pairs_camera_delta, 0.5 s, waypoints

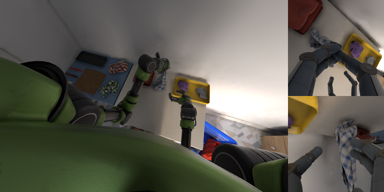R 242 -21 769, -37 -44 82, -89 42 -18, 51, tips 0 -35 146, 12 33 146, -12 33 146. L 137 -182 687, 24 1 97, 93 -29 -23, 0, tips 0 4 144, 12 -2 147, -12 -3 146. Base. Camera 1610, 0 -39 -92

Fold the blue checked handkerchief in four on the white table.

R: position x=+0 y=+0 z=+0 grip=+1 thumb thumb_x=+0 thumb_y=+0 thumb_z=+0 index index_x=+0 index_y=+1 index_z=+0 middle middle_x=+0 middle_y=+0 middle_z=+0 | L: position x=-10 y=-19 z=-50 rotation rx=+0.2 ry=+0.5 rz=-12.2 grip=+1 thumb thumb_x=+0 thumb_y=-28 thumb_z=-19 index index_x=+0 index_y=+25 index_z=-15 middle middle_x=+0 middle_y=+24 middle_z=-14 | base forward=+0 left=+0 turn_left=+0.0
